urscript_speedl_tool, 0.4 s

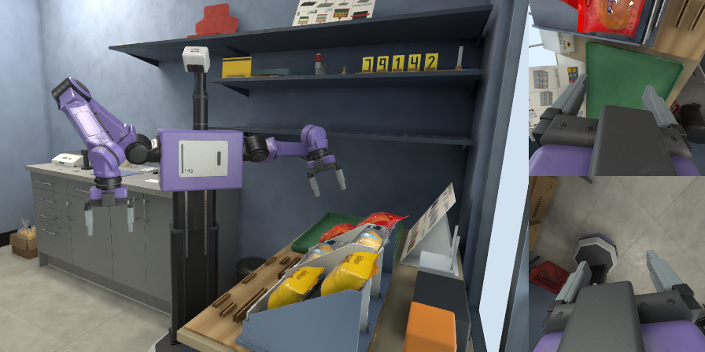R -433 328 901, 0 100 0, -93 0 -37, 94. L 251 251 1180, 32 93 -19, -81 37 45, 94. Base. Camera 1359, 1 17 98, 100 -3 0

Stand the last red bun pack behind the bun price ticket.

halt
